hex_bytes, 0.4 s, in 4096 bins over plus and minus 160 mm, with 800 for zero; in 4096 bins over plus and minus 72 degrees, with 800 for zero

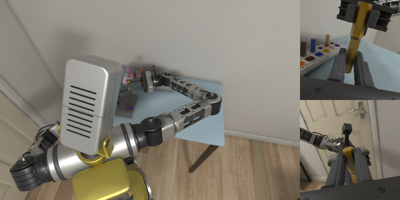R -85 785 618, -99 -1 -16, -16 0 99, 16. L -89 849 618, 94 0 33, 33 0 -94, 15. Base. Camera 999, 3 84 55, 100 -3 0

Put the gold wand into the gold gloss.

8008008007FF7FE7F7AB1800800800800800800FFF800800800
